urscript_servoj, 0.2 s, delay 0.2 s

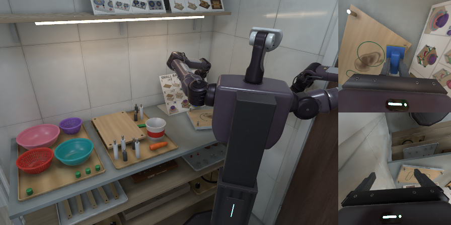R joints -8 114 18 134 -54 16 110, 424 -237 233, 32 27 -91, -64 77 0, 110. L joints 108 36 -123 76 -72 19 90, 575 275 116, 0 0 -100, 63 78 0, 21. Torso joints 723. Base. Camera -903 125 823, 85 21 -48, 25 -97 2
servoj([-0.1380, 1.9907, 0.3137, 2.3392, -0.9377, 0.2752, 1.9259]) # right
rq_move(0) # right
servoj([1.8909, 0.6288, -2.1432, 1.3263, -1.2621, 0.3363, 1.5704]) # left
rq_move(206) # left
set_torso([0.723])
set_base([0.000, 0.000, 0.0000])

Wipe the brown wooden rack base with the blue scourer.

servoj([-0.1378, 1.9894, 0.3130, 2.3412, -0.9372, 0.2733, 1.9263]) # right
servoj([1.7733, 0.4371, -2.1265, 1.2008, -1.1859, 0.3341, 1.7341]) # left
rq_move(255) # left
